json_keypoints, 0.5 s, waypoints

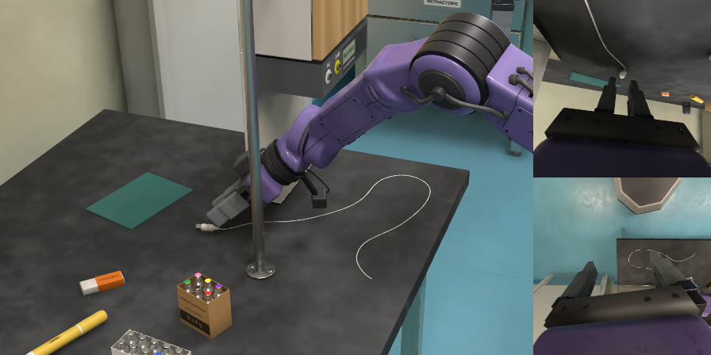R 273 -234 261, 0 0 -100, 0 100 0, 94. L 675 -1 41, 74 3 -67, -3 100 0, 24. Camera 315 1104 764, 22 -84 -50, -97 -23 -4
{"right": {"points": [272.5, -234.1, 381.4, 272.6, -291.0, 261.4, 272.5, -177.0, 261.5]}, "left": {"points": [586.2, -3.8, 121.1, 674.4, 21.3, 40.6, 675.9, -22.4, 40.5]}}

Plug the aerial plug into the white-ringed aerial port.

{"right": {"points": [272.7, -234.0, 381.4, 272.8, -291.0, 261.4, 272.6, -177.0, 261.4]}, "left": {"points": [602.6, -3.7, 100.1, 690.9, 21.4, 19.7, 692.4, -22.4, 19.7]}}
